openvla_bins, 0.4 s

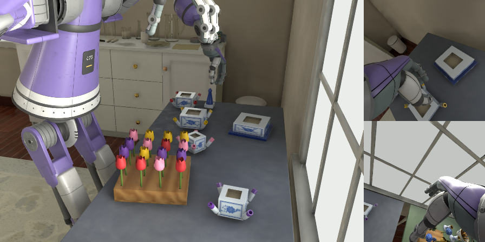R -3 -154 590, 0 92 40, 89 19 -42, 96, tips 15 -12 123, 21 106 124, 4 106 125, -13 107 122. L 135 -160 1378, -13 98 15, -57 5 -82, 34, tips 15 -22 124, 24 -71 125, 6 -71 125, -10 -40 66. Base. Camera 622, 1 -92 -40

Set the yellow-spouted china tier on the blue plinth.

128 128 128 128 128 128 255 128 128 128 128 128 128 128 128 128 128 128 128 88 151 187 125 77 117 91 128 128 128 128 128 128 128 128 128 128 128 128 128 128 128
